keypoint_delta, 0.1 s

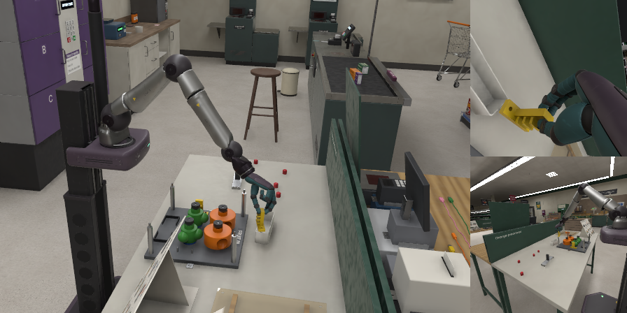R 127 813 1372, 2 89 -46, 100 1 5, 8, tips 15 34 124, 23 56 126, 7 58 125, -10 42 56, -22 42 51. Base. Camera 964, 1 40 91, 100 -4 0

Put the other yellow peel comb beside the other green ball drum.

R467481468465499513447499497t502520493i498488496m499492496r500501499l500501500 B500500500
